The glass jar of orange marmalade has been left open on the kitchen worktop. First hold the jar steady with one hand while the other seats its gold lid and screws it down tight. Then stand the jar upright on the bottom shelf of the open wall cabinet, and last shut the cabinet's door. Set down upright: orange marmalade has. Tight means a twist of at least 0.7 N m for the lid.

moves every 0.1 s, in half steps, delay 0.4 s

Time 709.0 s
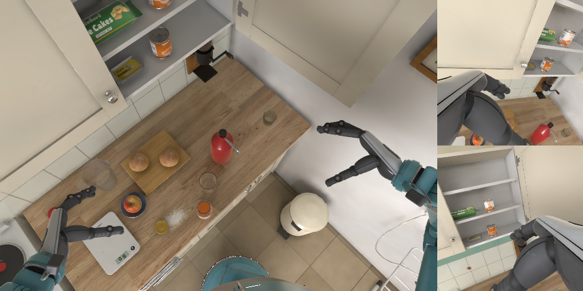C569 R563651303417555502493485599096t515488623i521606624m504606625e644689262 L443660273566560546567481428096t515512623i521394624m504394625e408689200

hold
R500502500 L500502500
R500510500e508502495 L500510500e500514507
R500518500e513508494 L500520500e500526514
R500528500e513518494 L500528500e500536514
R500536500e513526494 L500534500e501542513
R500544500e513534491 L500544500e502550511
R500552500e514540490 L500552500e505558508
R500550500e510540492 L500550500e505554508
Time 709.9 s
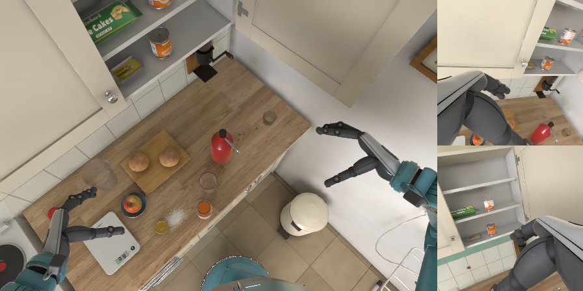C569 R563654303417555502493485599096t515488623i521606624m504606625e646691261 L443663273566560546567482428096t515512623i521394624m504394625e408694202

R500540500e507536497 L500542500e500544507
R500540500e506536499 L500542500e500544507
R500544500e504540498 L500542500e500546507
R500542500e504538498 L500540500e500542507
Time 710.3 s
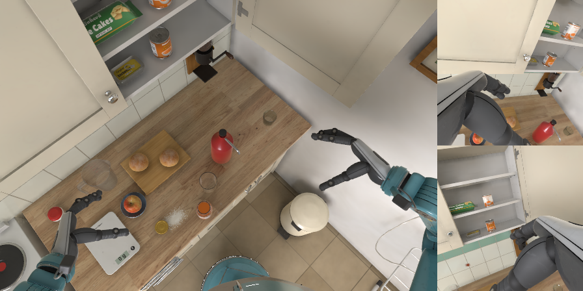C569 R562663303417555502493485599096t515488623i521606624m504606625e648697259 L443671273566560546567482428096t515512623i521394624m504394625e409702203

R502542501e504538498 L500542500e500544507
R502544501e506540499 L500544500e502546508
R500542500e503538499 L499542502e500544507
R500542500e503538499 L499542502e500544507
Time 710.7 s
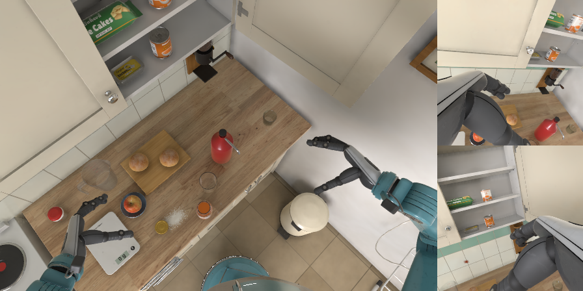C569 R562672303417555502493485599096t515488623i521606624m504606625e649705259 L443681273566560546567482428096t515512623i521394624m504394625e409712205

R500542500e503538499 L500542500e500544507
R500544500e503540499 L500544500e500546507
R500544500e503540499 L500544500e500546507
R499546502e503542499 L500546500e502548508
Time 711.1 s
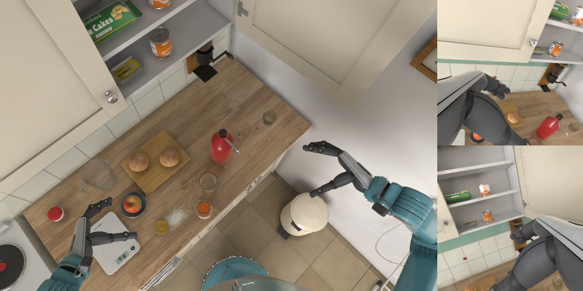C569 R563681303417555502493485599096t515488623i521606624m504606625e650713259 L443690273566560546567481428096t515512623i521394624m504394625e409722206

R500542500e502538501 L500542500e500544507
R500542500e504540500 L500544500e500544507
R500542500e503540502 L500542500e499544509
R500548500e503544502 L500546500e501550510
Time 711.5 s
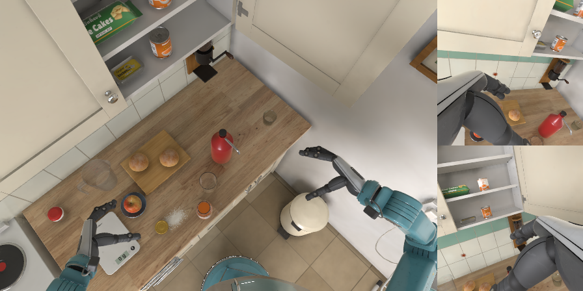C569 R563690303417555502493485599096t515488623i521606624m504606625e651722258 L443699273566560546567481428096t515512623i521394624m504394625e410732207

R500546500e503544502 L500546500e501548510
R500548500e503544502 L502548501e502550511
R500546500e503542502 L502546501e502548511
R500542500e503540502 L500542500e502546511
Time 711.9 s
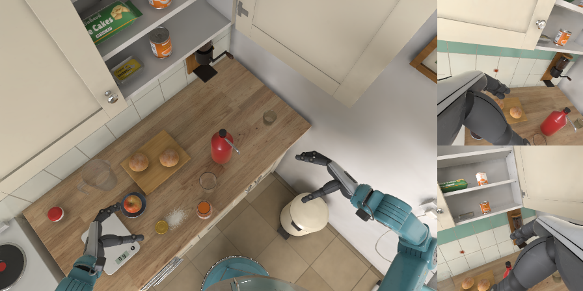C569 R563700303417555502493485599096t515488623i521606624m504606625e652730259 L443708273566560546567482428096t515512623i521394624m504394625e410742209

R500536500e503534502 L498536499e500538512
R500528500e503528507 L500528500e497530512
R500520500e501520506 L500520500e495520511
Re503508502 Le499512509
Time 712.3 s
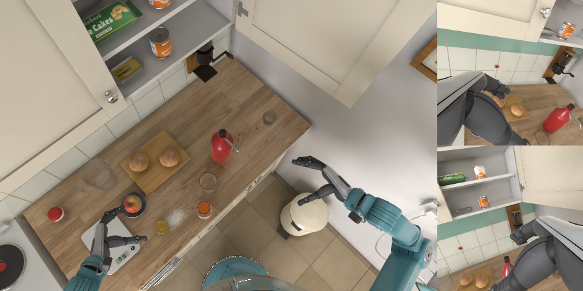C569 R563711303417555502493485599096t515488623i521606624m504606625e653742259 L443719273566560546567482428096t515512623i521394624m504394625e410755212

hold
R501500498
hold
R500502500 L500502500
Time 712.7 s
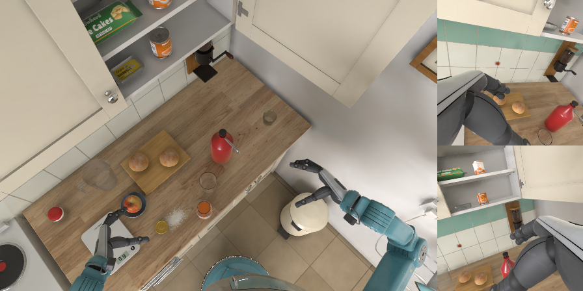C569 R563716303417555502493485599096t515488623i521606624m504606625e653746260 L443725273566560546567481428096t515512623i521394624m504394625e410759214

hold
R497510501499500497500m500499500 L497510498m500501500
R494532501502496489500t500501500i500499500 L485536498498504503500e512530477
R491558504504492479500 L472564499496508507500t500499500i500501500e522550450
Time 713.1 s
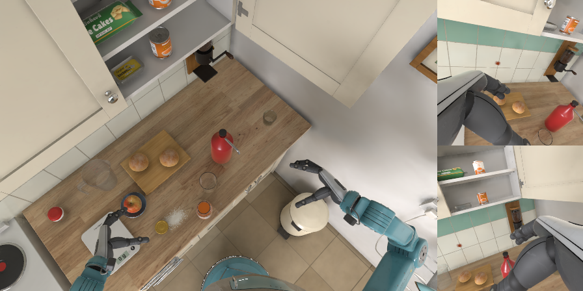C569 R563716303417555502493485599096t515488623i521606624m504606625e654746260 L443725273566560546567481428096t515512623i521394624m504394625e410760214

R487578506504490472500t500502501i500498501m500498500 L465588499494508510500t500493502i500504501m500502500e533558429
R482588505504490467500t500503501i500498501m500497500 L465600499495508511500t500498501i500502501e543556414
R482592505505490465500m500497500 L469606500495506511500e548550410
R482594505505490465500t500503501i500497501m500497500 L474606500496504510500t500501500i500501500m500502500e552550429
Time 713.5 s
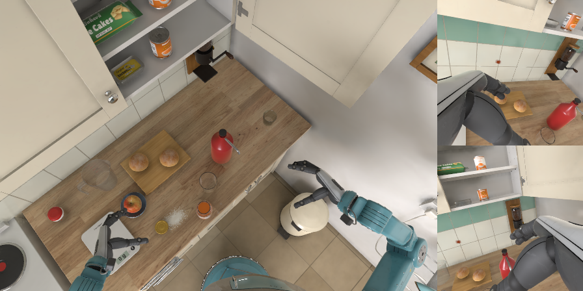C569 R562721303420559501490485598096t515489623i521605624m504606625e653746260 L441730273566561544566482427096t515512623i521394624m504395625e411763213

R482594505505488465500t500505501i500497501m500499500 L482608503498502511500t500499500e559554448
R481594507505488465500t500501500i500501500 L489610507499500509500i500502500m500501500
R484594506505490465500t500502500i500498500m500497500 L495610508499498509500t500493501i500505501m500502500
R482594505505490465500t500501500i500498500m500496500 L500610507500498512500t500498500i500502500m500503500
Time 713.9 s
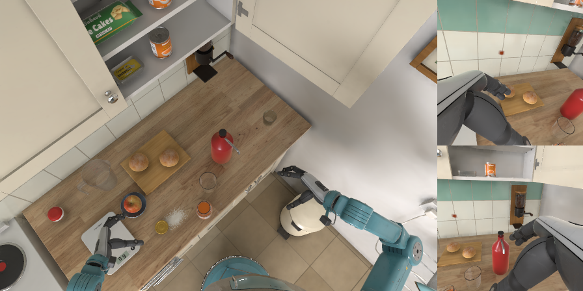C569 R559740304436577498479485597096t515492624i521603625m504603625e652749260 L434751273563567538563484424096t515509624i521397625m504396625e419774196

R482594505505490465500t500502500m500496500 L507610507501496513500t500494501i500504501
R482594505505490465500t500502500i500502499 L510610506500496514500t500501500i500499500m500501500
R482592505504490467500i500504498 L513608506501496517500m500501500
R483588504504490467500t500499500i500506498 L516608505503496518500i500499499m500502500
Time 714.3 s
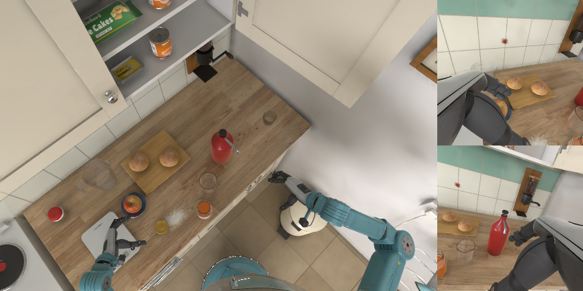C569 R556760305457590497468488594090t515495625i521599626m504600625e648753263 L432774274559572538564487424090t515505625i521401626m504398625e433785186

R483580504504490472500t500509501i500502499m500496500 L518604502503498521500e568508460
R488568504503492476500t499500500i500506498m500499500 L515594498502498523500m500501500e538486448
R489556502505494482500t500499499i500504498 L513580494502500523500e515474450
R492540502504496486500t500496499 L510562495503500518500e505476463
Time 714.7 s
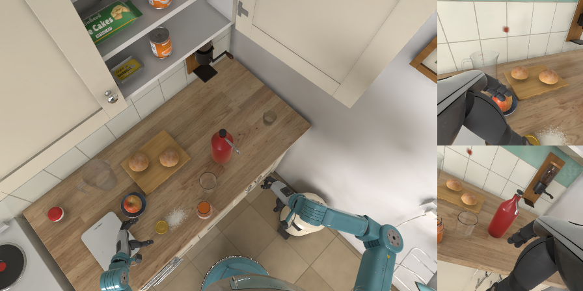C569 R553781306481598497459494591084t515497625i521595627m504598625e641757266 L434798276549577540567495426089t515505625i521401626m504400625e449793179

R497522501501498491500 L507534497502500511500
Ri501504498
Ri501504498
Rt500507501m500498500
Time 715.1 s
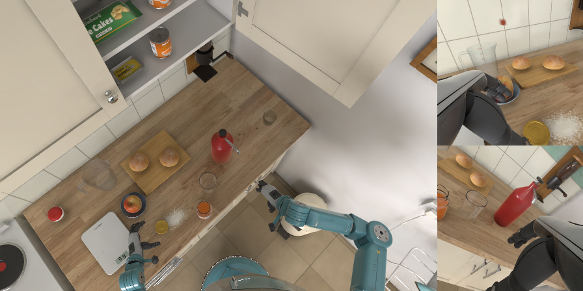C569 R551794307498600500453499588083t515498625i521595627m504596625e635761269 L436817275537583541567507426089t515505625i521401625m504402625e459792170

Rt500499500i500508498m500501500 Li500503500m500501500
Rt500499500i500504498m500501500 L507510511i500503501
R500500500 L517526525498500499500t500490501i500508501m500504500e492510516
Ri500498499 L526540533t500498500i500503500e493514522
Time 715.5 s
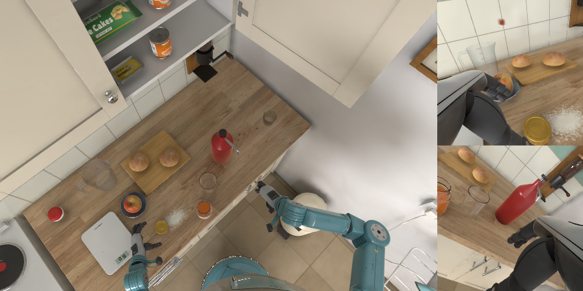C569 R551796307500600500453500588083t515497624i521595627m504596625e633761269 L437820275534584542567510426089t515505625i521401625m504402625e459790168

Rt500499500i500502500 L528548534t500497499m500503500
Ri500499500 L522548528t500502499i500499500e511518524
R500500500 L514544519t500487501i500509501m500506500e494504513
L506538509t500499500i500499500m500501500e491500506
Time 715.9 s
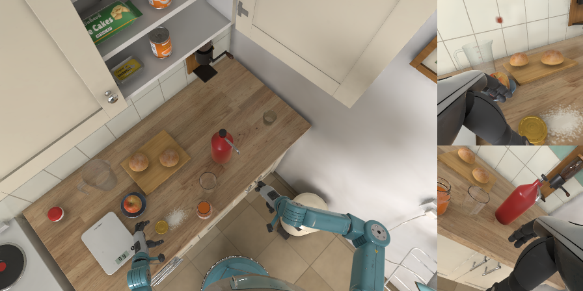C569 R551796307500600500453500588085t515498625i521598626m504597625e633761269 L439823278534584542567509426080t515501625i521407626m504404625e459791170

L504532505i500498499
L503520502i500495499
hold
hold
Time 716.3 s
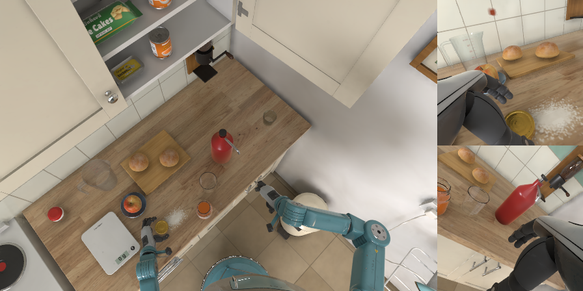C569 R551796307500600500453500588085t515497625i521597626m504597625e633761269 L443833284534584541567509426071t515496625i521411626m504409625e459794174

L500500500
L500504500
L500508500
L500512500
L500512500
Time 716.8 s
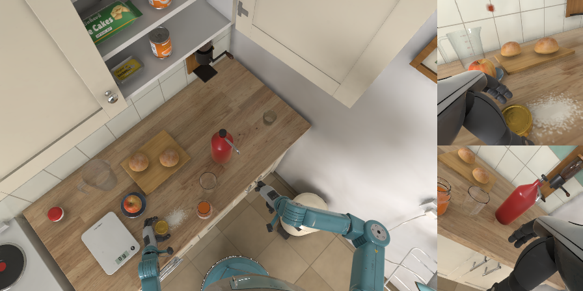C569 R551796307500600500453500588085t515497625i521597626m504597625e633761269 L444836284534584541567509426077t515499625i521407625m504407625e459795175

L500512500
L500500500t499500500
hold
hold
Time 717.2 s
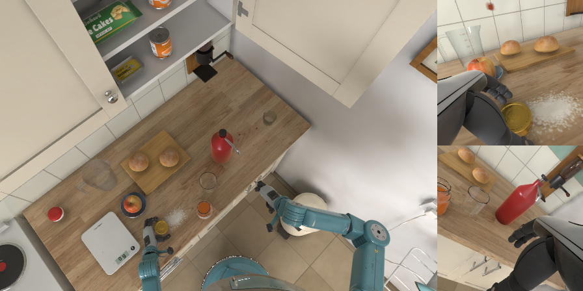C569 R551796307500600500453500588085t515497625i521597626m504597625e633761269 L444838284534584542567509426078t516500624i521407625m504407625e460795175

hold
hold
hold
L500498500
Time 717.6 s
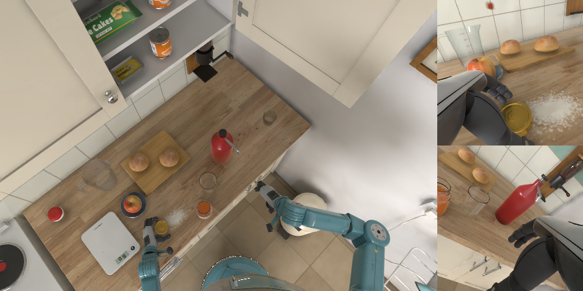C569 R551796307500600500453500588085t515497625i521597626m504597625e633761269 L444838284535584541567509426078t516500624i521407625m504407625e459795175

Lt499498500i500504500m500503500
L500498500t500495500i500506500m500505500
Li500506500m500505500
Lt500496500i500506500m500505500
Lt500496500i500506500m500505500
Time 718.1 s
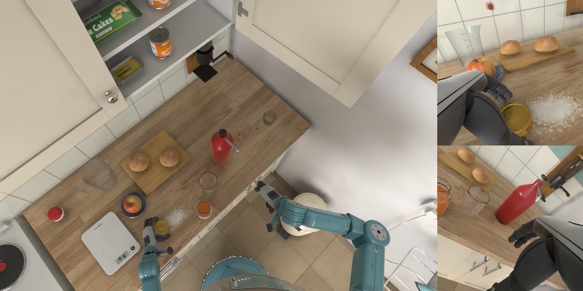C569 R551796307500600500453500588085t515497625i521597626m504597625e633761269 L444838284534584541567509426078t515500624i521407625m504407625e460795175

Lt500496500i500506500m500505500
Lt500496500i500505500m500505500
Lt500496500i500505500m500505500
Lt500496500i500505500m500505500
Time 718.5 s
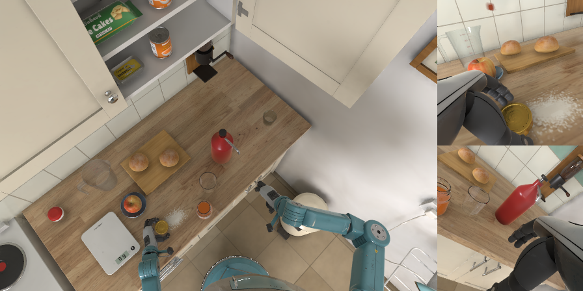C569 R551796307500600500453500588085t515497625i521597626m504597625e633761269 L444838284534584541567509426066t515495624i521415625m504413625e460795175

Lt500501500i500505500m499500500
Lt500501500i500505500m500499500
Li500505500
Li500505500
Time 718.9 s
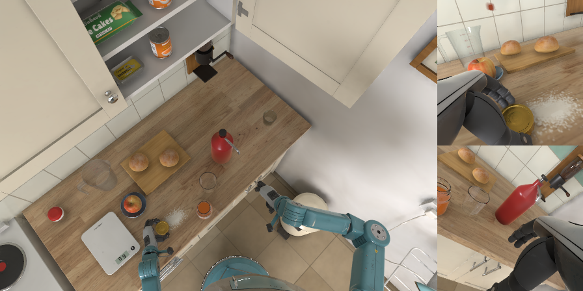C569 R551796307500600500453500588085t515497625i521597626m504597625e633761269 L444838284534584541567509426056t515491624i521421625m504419625e460795175

Li500505500
Li500502500
Lt500485499i500507498m500505499
Lt502471496i499516496m500509498
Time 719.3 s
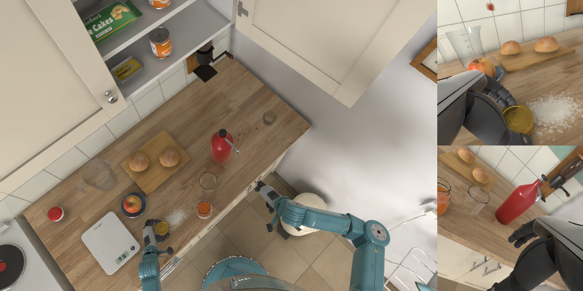C569 R551796307500600500453500588085t515497625i521597626m504597625e633761269 L444837284534584542567509426055t515492624i521426625m504418625e460795175

Lt503461491i499523492m500512497
Lt503463492i499524493
Lt503462491i499528491m500513497
hold
hold
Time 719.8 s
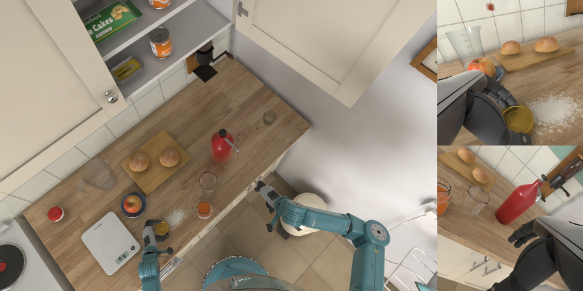C569 R551796307500600500453500588085t515497625i521597626m504597625e633761269 L444837284534584542567509426051t515490624i521427625m504420625e460795175

hold
L502470504
L508438510
L524418529
R502500501 L541418547
R510500506 L550418555
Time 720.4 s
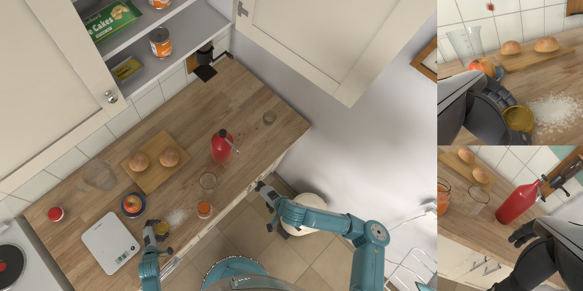C569 R551796307500600500453500588085t515497625i521597626m504597625e633761269 L444837284534584542567509426050t516489624i522427626m504421625e460795175

R521500511 L554420558500498500500
R532500513 L555422559
R535500515 L557424560
R536500518 L560428562e493514609
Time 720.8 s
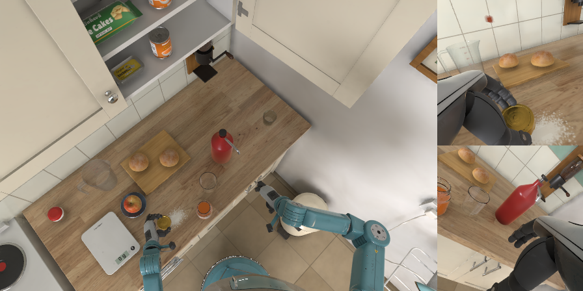C569 R551796307500600500453500588085t515497625i521597626m504597625e633761269 L448823289534584542567509426050t516489624i522427626m504421625e460798180

R538500519 L565432562500500500500e486504612
R539500517 L569442563500498500500e505498612
R537500516 L576450563e527494607
R535500515 L585464561e522488597
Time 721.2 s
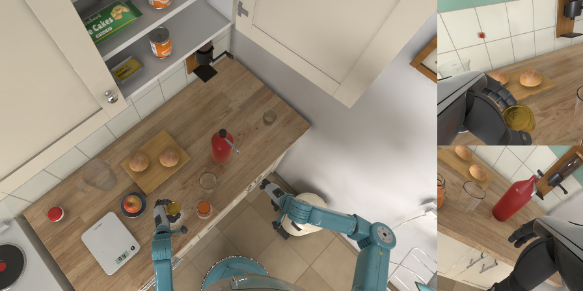C569 R557796310500600500453500588085t515497625i521597626m504597625e638760267 L460806302534584542568509427050t516489624i522427626m504421625e463804200

R531500515 L589480561500498500500e510482585
R526500514 L590502557e511482569
R523500512 L591520551501498498500e513484554
R514500504 L592540542e513488539
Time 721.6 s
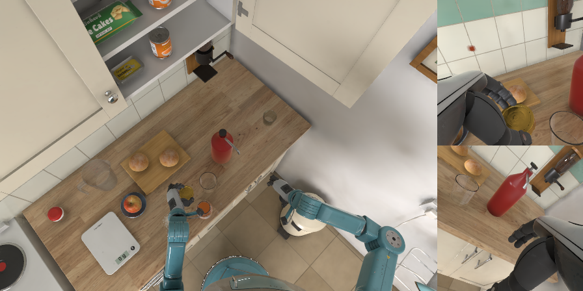C569 R565796314500600500453500588085t515497625i521597626m504597625e644758264 L475793315533584542568509428050t516489624i522427626m504421625e464804223

L591552536e506486535
L584564532e510488530
L580572527500498500500e510488530
L578578523t501462491m501512498e513486532
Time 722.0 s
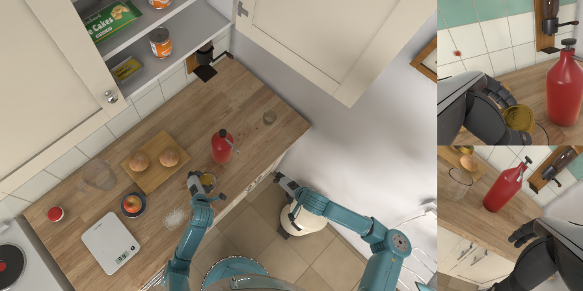C569 R571796317500600500453501588085t515497625i521597626m504597625e647757262 L494793327533584543570509429050t516489624i522427626m504421625e467801239

R502500501 L574580521501498498500e528492523
L571582519e547500508
R500500500 L569580515501500498500e557502503
L555574511e549500501
